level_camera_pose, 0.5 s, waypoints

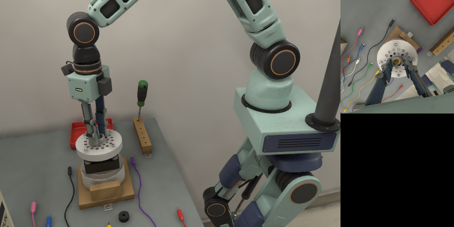R -196 463 683, 0 100 -1, 34 1 94, 32. Base. Camera 642, 0 51 86, 100 0 0
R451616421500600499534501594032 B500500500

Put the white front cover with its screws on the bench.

R451605421500600499533501594000
